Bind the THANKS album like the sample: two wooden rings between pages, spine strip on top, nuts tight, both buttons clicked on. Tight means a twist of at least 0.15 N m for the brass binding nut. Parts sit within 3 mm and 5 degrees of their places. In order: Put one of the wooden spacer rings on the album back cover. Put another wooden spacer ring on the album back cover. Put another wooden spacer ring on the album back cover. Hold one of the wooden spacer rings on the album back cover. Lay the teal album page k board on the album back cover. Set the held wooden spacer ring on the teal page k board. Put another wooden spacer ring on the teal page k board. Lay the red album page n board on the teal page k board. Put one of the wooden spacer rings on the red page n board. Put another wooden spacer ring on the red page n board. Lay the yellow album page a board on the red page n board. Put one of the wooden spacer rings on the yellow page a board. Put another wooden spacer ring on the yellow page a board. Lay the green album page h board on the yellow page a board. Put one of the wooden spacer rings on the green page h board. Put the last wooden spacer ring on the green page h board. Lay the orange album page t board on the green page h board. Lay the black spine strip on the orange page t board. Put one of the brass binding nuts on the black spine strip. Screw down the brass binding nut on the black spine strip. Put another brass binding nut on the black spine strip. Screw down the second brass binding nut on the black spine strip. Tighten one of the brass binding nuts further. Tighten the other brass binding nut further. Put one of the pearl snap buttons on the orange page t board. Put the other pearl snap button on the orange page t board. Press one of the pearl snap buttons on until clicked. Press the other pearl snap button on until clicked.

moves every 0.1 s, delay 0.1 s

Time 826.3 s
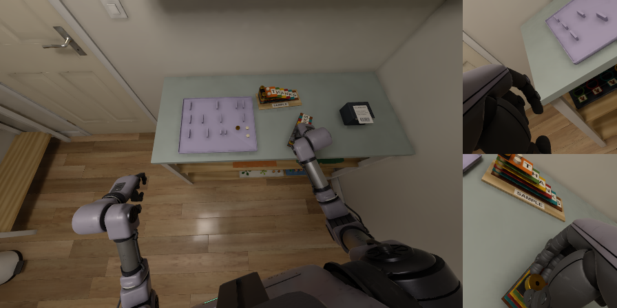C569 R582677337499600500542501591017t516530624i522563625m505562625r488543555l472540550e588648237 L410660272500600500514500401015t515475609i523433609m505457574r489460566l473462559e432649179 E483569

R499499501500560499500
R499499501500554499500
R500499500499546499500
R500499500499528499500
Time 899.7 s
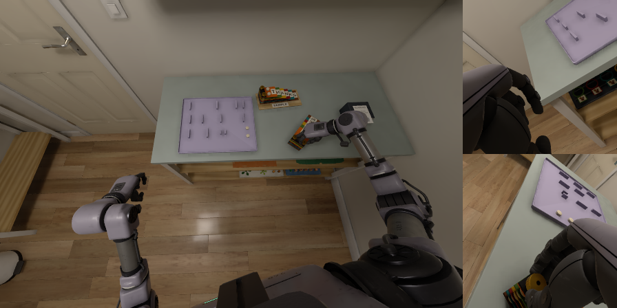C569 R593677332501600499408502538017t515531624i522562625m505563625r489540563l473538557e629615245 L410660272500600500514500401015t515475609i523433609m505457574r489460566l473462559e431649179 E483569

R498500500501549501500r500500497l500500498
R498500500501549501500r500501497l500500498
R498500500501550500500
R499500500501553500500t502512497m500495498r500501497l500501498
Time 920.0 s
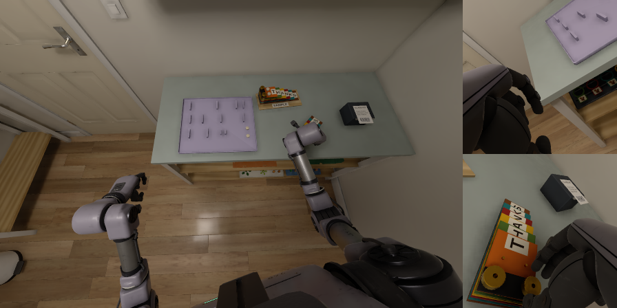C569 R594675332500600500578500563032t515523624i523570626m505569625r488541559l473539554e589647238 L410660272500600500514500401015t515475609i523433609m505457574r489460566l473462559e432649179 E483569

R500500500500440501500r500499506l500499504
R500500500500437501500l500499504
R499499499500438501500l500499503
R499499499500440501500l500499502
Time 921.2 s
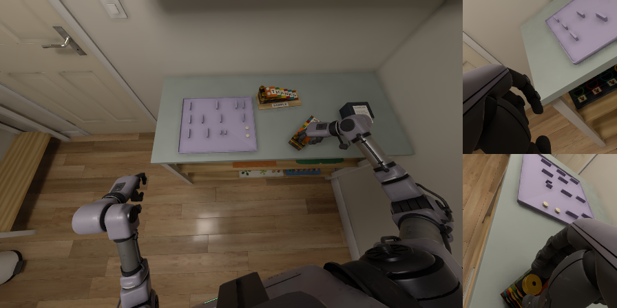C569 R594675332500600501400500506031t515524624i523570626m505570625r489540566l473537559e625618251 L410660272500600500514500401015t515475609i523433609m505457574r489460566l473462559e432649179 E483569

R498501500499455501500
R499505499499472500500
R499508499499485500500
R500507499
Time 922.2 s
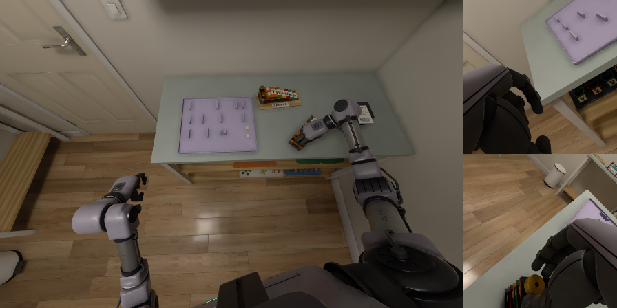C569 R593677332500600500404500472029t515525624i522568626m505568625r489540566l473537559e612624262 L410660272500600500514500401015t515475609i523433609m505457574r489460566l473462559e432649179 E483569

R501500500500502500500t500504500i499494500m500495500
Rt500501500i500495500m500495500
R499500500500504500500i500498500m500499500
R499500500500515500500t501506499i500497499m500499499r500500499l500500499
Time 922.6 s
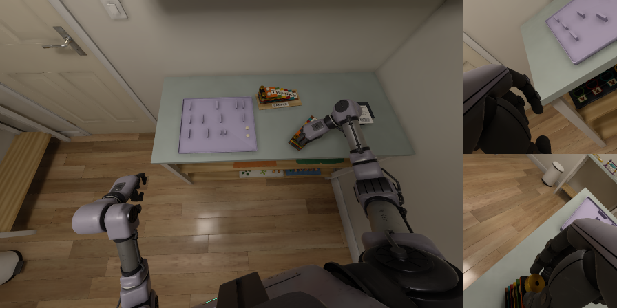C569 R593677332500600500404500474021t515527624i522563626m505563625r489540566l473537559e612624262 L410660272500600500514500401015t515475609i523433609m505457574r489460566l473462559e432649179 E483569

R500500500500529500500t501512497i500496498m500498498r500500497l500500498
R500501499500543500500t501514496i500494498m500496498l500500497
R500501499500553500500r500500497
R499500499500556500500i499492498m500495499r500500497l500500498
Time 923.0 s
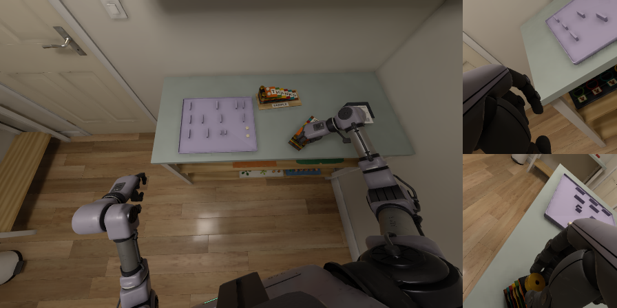C569 R593677332501600500402501520018t514530624i522563625m505563624r489540563l473537557e626618248 L410660272500600500514500401015t515475609i523433609m505457574r489460566l473462559e431649179 E483569

R499500499501551500500l500500498
R498500500501549501500t503511497r500500497l500500498
R498500500501548501500l500500498
R498500500501550501500r500501497l500501498
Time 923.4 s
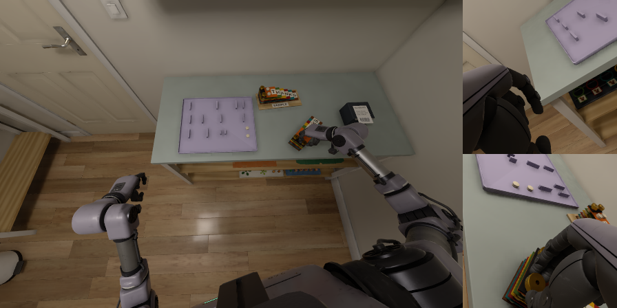C569 R593677332500600499439501579018t514530624i522562626m505562625r489540560l473537555e631616236 L410660272500600500514500401015t515475609i523433609m505457574r489460566l473462559e432649179 E483569

R499500500501553500500
R499500501501558499500
R500500501501561499500r500501498l500501498
R500500501500562499500
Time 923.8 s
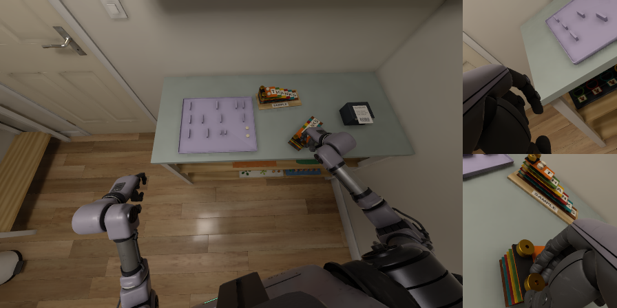C569 R593677332499600500521500598017t515530624i522562626m505561625r488541557l473539553e613636229 L410660272500600500514500401015t515475609i523433609m505457574r489460566l473462559e432649179 E483569

R500500501500562499500
R499500501500561499500
R499500500499554499500r500501500l500501499
R500500500499545499500
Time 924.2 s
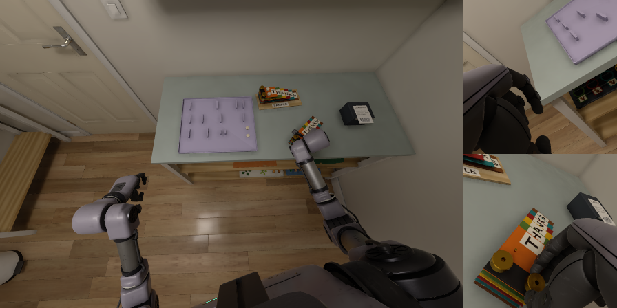C569 R593677332499600501581500559017t515530624i522563626m505562625r488542556l472539551e585648240 L410660272500600500514500401015t515475609i523433609m505457574r489460566l473462559e432649179 E483569

R500500500499528499500
R499500500499511499500
hold
hold
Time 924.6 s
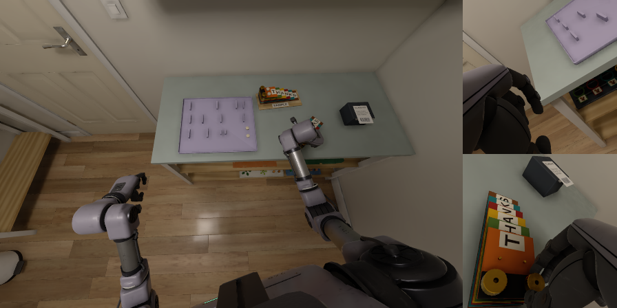C569 R593677332500600500596500529017t515530624i522563626m505561625r488543556l472540550e579648245 L410660272500600500514500401015t515475609i523433609m505457574r489460566l473462559e432649179 E483569

R501500500t501509498i500494498m500497499
Rt500503499i500498499m500499499
R501499500t500499500i500501500m500501500
R501498500500499500500
R500497500500498500500i500501500m500501500
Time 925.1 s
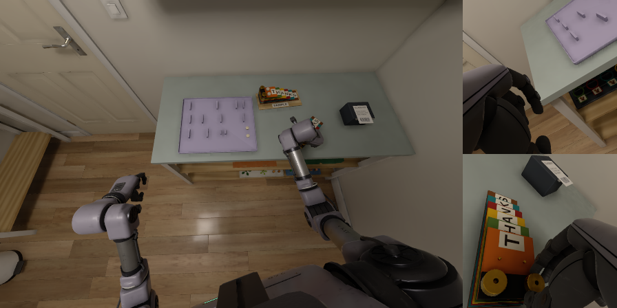C569 R593677332500600500596500529021t515528624i522564626m505562625r488543556l472540550e579648245 L410660272500600500514500401015t515475609i523433609m505457574r489460566l473462559e432649179 E483569

R500496500500495500500t500499500i500501500m500501500
R500494501500484500500t500498500i500503500m500503500
R500494500500471500500t500495500i501506500m500506500r500499503l500499503
R501496499500456500500t500496500r500498506l500499504
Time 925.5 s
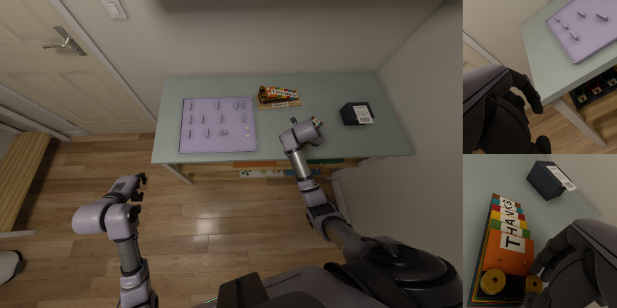C569 R593675333500600500590500543024t515526624i522566626m505564624r488543556l472540550e584648242 L410660272500600500514500401015t515475609i523433609m505457574r489460566l473462559e432649179 E483569

R501498499500446500500t500498500m500504501r500497507l500499505
R500499500500439500500i500501500r500499505l500499505
R499499500500438501500r500500504l500499504
R499500499500438501500l500499503
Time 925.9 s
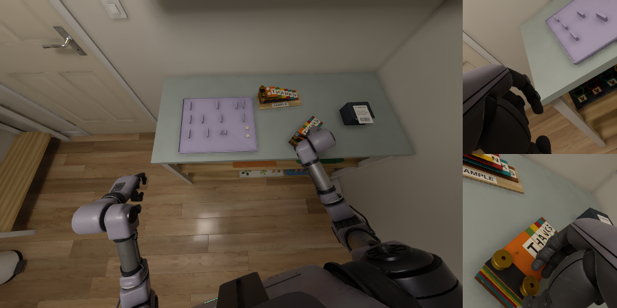C569 R593675332501600499536500593032t515523624i523570626m505569625r489540563l473538557e611637231 L410660272500600500514500401015t515475609i523433609m505457574r489460566l473462559e432649179 E483569

R500500499500439502500r500500502
R500499499500444502500l500500501
R500498501500449502500l500500501
R500499501500452501500
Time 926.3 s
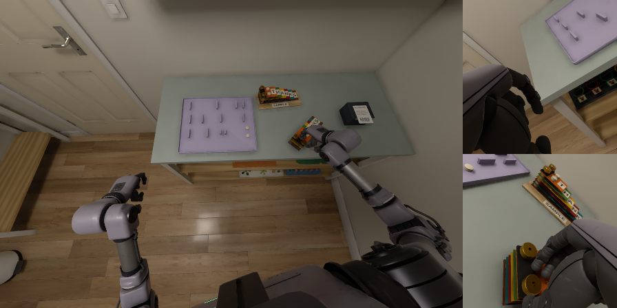C569 R593675332501600499456501590032t515523624i523570626m505570625r489540566l473538559e632614236 L410660272500600500514500401015t515475609i523433609m505457574r489460566l473462559e432649179 E483569

R501500501500454501500
R501500500500453501500
R500499500500448501500
R499499500499444501500
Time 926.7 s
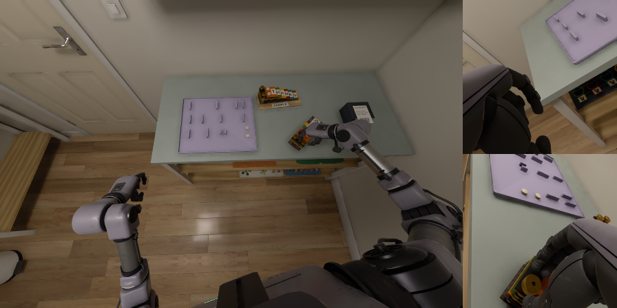C569 R594675332501600501406501535032t515523624i523570626m505570625r489540566l473538560e629615247 L410660272500600500514500401015t515475609i523433609m505457574r489460566l473462559e432649179 E483569

R498500501499448501500
R498501501499456501500
R499505499499472500500
R500508499499485500500
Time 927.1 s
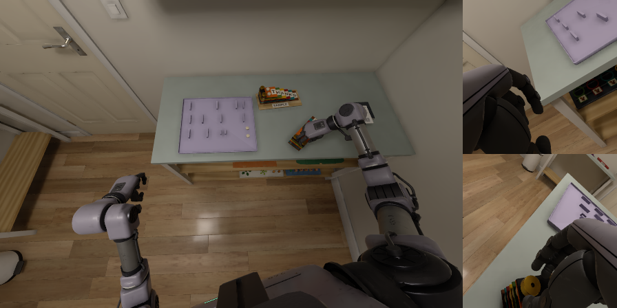C569 R593675332500600501402500479032t515523624i523570626m505570625r489540566l473538560e614623261 L410660272500600500514500401015t515475609i523433609m505457574r489460566l473462559e432649179 E483569

R500507499
R500503500499498499500
hold
hold
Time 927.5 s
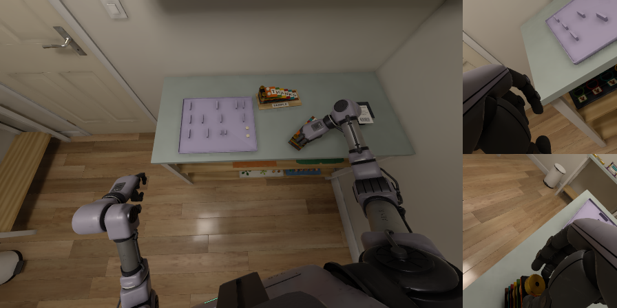C569 R593677332500600500404500471032t515523624i523570626m505570625r489540566l473538560e611624263 L410660272500600500514500401015t515475609i523433609m505457574r489460566l473462559e432649179 E483569

R499500500500501500500i500498500m500499500
Rt500504500i499495500m500495500
R500500500500502500500t500507500i499494500m500495500
Rt500509501i499494500m500495500
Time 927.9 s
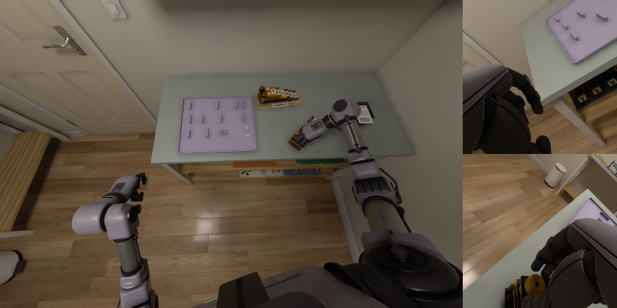C569 R593677332500600500404500472027t515525624i522567626m505567626r489540566l473538560e611624262 L410660272500600500514500401015t515475609i523433609m505457574r489460566l473462559e432649179 E483569

R500500500500502500500t500499500
R499500500500504500500t501502499i500498499m500498499l500500499
R500500500500515500500t501507497i500496498m500497498r500500497l500500498
R501500500500528500500t501511497m500497498l500500497
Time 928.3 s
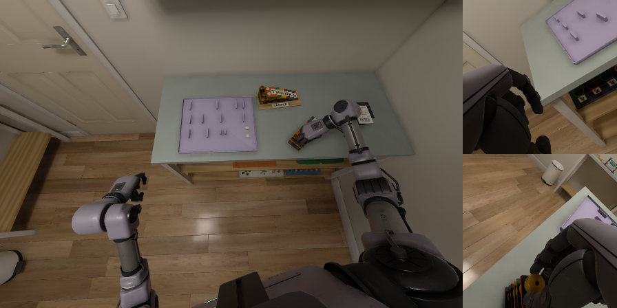C569 R593678332500600500403500477020t515527624i522563625m505563625r489540566l473538559e614624260 L410660272500600500514500401015t515475609i523433609m505457574r489460566l473462559e432649179 E483569

R501500499500541500500t501507498r500500497
R501500499500549500500t501507498m500496498r500500497l500500498
R501500499501553500500t501507498i500496499m500495498l500500498
R500500499501553500500t501508498m500494498r500500497l500500498
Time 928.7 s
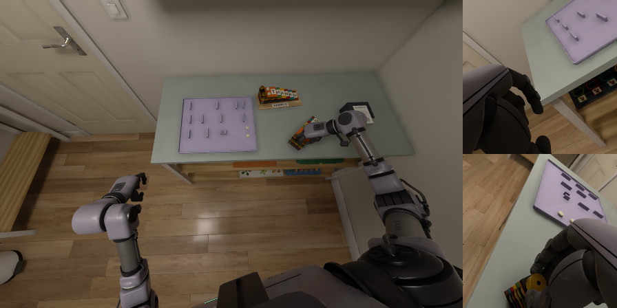C569 R593678332501600499406502535018t515530623i522562625m505563624r489540562l473538556e628616245 L410660272500600500514500401015t515475609i523433609m505457574r489460566l473462559e431649179 E483569

R499500499501551501500t501509498i500495499m500493498r500501497l500500498
R498499500501550501500l500501498
R498499500502548501500r500501497l500501498
R498500501502546500500l500501498
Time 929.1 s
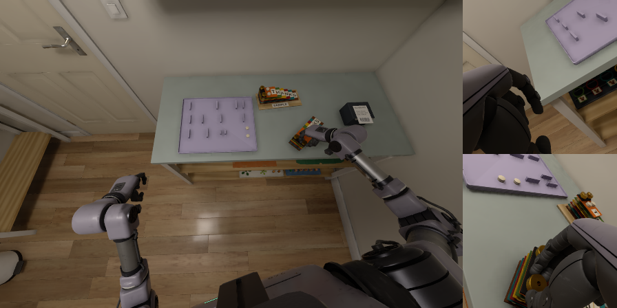C569 R593677332500600499451501587017t514530624i522561625m505563625r488541558l473538553e630618234 L410660272500600500514500401015t515475609i523433609m505457574r489460566l473462559e432649179 E483569

R499499501501533500500r500501498l500501498
R499499501501515500500
R501499501501504499500i500497499m500494498r500501499l500501499
Rt502507499i500498500m500495499
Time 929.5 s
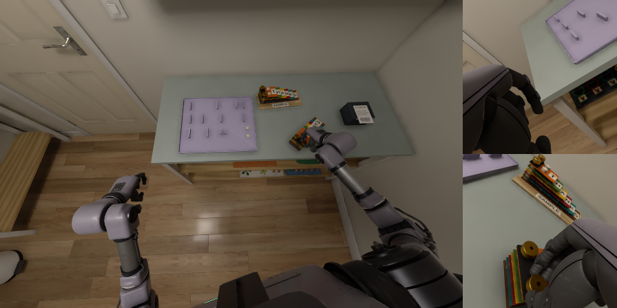C569 R593677332499600500486500599017t514530624i522561625m505563625r488542556l472539551e624626230 L410660272500600500514500401015t515475609i523433609m505457574r489460566l473462559e432649179 E483569

Rt502508498m500494498
Rt503509498i500497499
Rt502508498
Rt502510497
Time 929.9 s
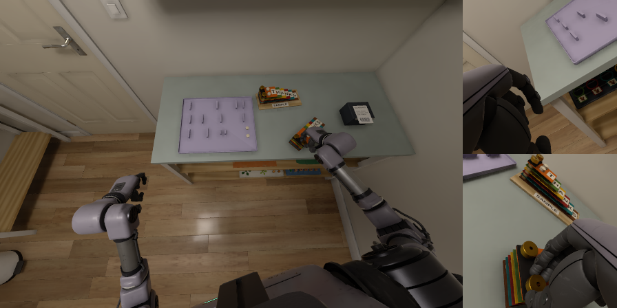C569 R593677332500600500486500599017t514530624i522561625m505563625r488543555l472540551e623627230 L410660272500600500514500401015t515475609i523433609m505457574r489460566l473462559e432649179 E483569

Ri500496499m500493497
Rt501505499i500498500m500497499
Rt500499500i500499500m500499500
Ri500501500m500501500
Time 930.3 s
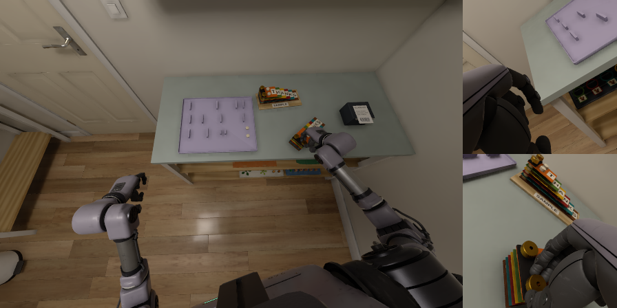C569 R593677332500600500486500599018t514529624i522562625m505563625r488543555l472540551e623627230 L410660272500600500514500401015t515475609i523433609m505457574r489460566l473462559e432649179 E483569

Rt500499500
Ri500502500m500501500
Rt500499500m500502500
Rt500495500i500505500m500505500r500500501
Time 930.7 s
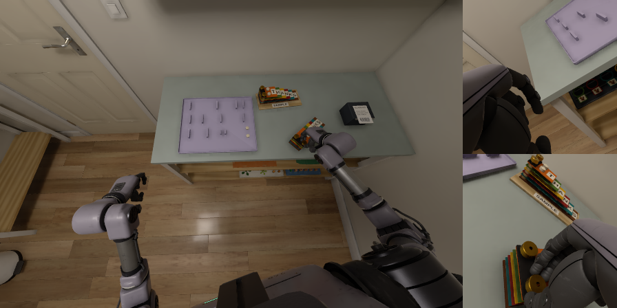C569 R593677332500600500487500599022t514527624i522564625m505565625r488543555l472540551e624626230 L410660272500600500514500401015t515475609i523433609m505457574r489460566l473462559e432649179 E483569

Ri501506500m500506500r500498505l500499504
Rt501497500r500497506
Ri500503500r500498507l500499505
Rr500499505l500499504
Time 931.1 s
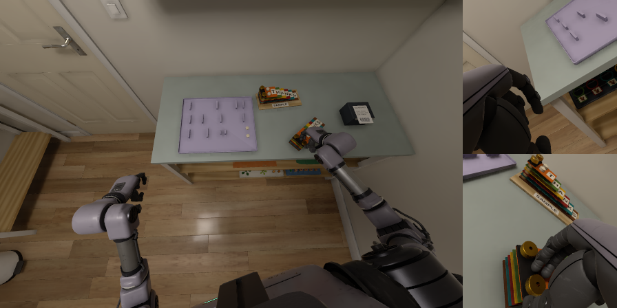C569 R593677332500600500487500599032t515524624i522570625m505570625r489540563l473539556e624626230 L410660272500600500514500401015t515475609i523433609m505457574r489460566l473462559e432649179 E483569

Ri500501500r500500504l500499504
R499495500
R498487499
R488481495500497500500r500500501
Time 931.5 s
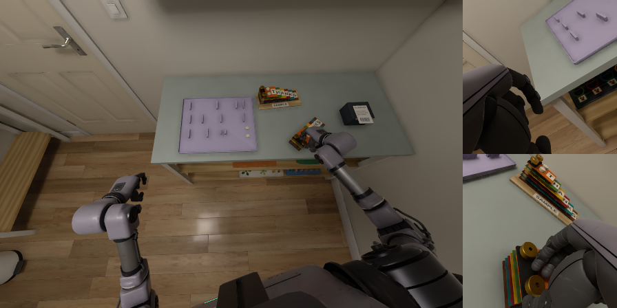C569 R592675332500600500487500599032t515523624i523570625m505571625r489540565l473538559e625625230 L410660272500600500514500401015t515475609i523433609m505457574r489460566l473462559e432649179 E483569

R470480487500493500500
R453481480499490500500
R446482477499488500500
R445483477500487501500
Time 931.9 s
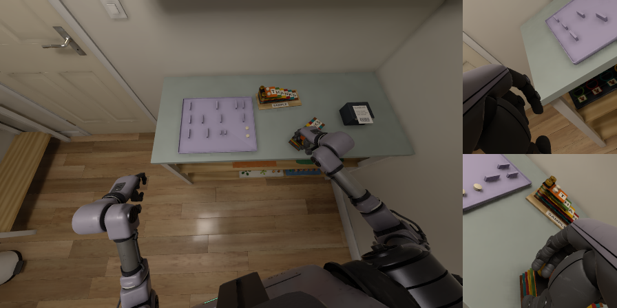C569 R574666324500600500472500596032t515523624i523570625m505571625r489540566l473538559e618632229 L410660272500600500514500401015t515475609i523433609m505457574r489460566l473462559e432649179 E483569

R445483477500487501500
R450485479499489500500
R458487483499491500500
R473492489500494500500
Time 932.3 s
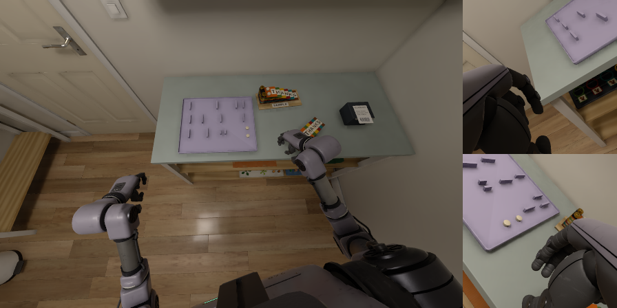C569 R556661316500600500460500591032t515523624i523570625m505571625r489540566l473538559e592647226 L410660272500600500514500401015t515475609i523433609m505457574r489460566l473462559e432649179 E483569

R490497495500497500500
R499499499
hold
hold
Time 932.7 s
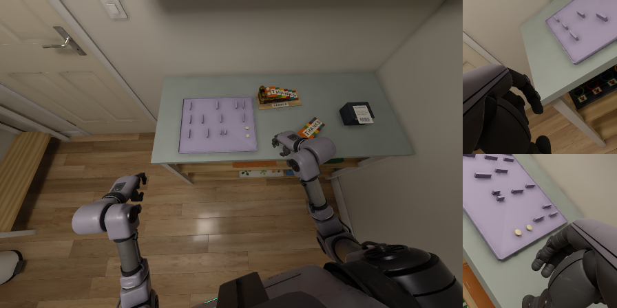C569 R554660315500600500457500590032t515523624i523570625m505571625r489540566l473538559e587649226 L410660272500600500514500401015t515475609i523433609m505457574r489460566l473462559e432649179 E483569

hold
hold
B499497499
B498490498
B496480497
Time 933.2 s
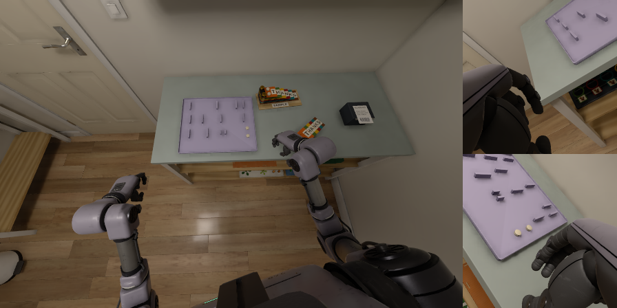C569 R555660315500600500457500590032t515523624i523570625m505571625r489540566l473538559e589649226 L411660272500600500514500401015t515475609i523433609m505457574r489460566l473462559e433649180 E483569

B493472496
B491464495
B489456494
B488449493
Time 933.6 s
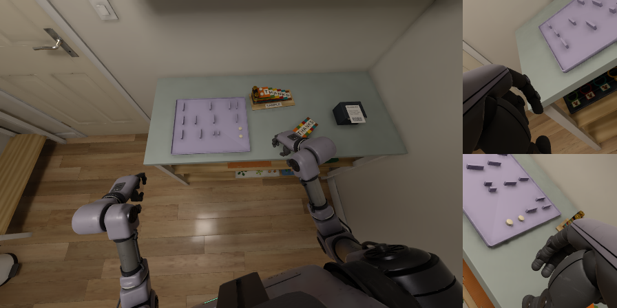C568 R558658319500600500457500590032t515523624i523570625m505571625r489540566l473538559e595647230 L415658275500600500514500401015t515475609i523433609m505457574r489460566l473462559e439647183 E483569

B486444492
B485439491
B484435490
R500500500 B483431490
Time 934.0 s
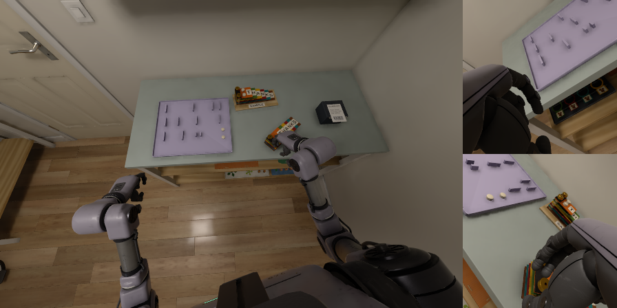C568 R561659320500600500457500590032t515523624i523570625m505571625r489540566l473538559e599648231 L417659278500600500514500401015t515475609i523433609m505457574r489460566l473462559e442648185 E483569

B483429490
B482427490
B482425489
B482428489
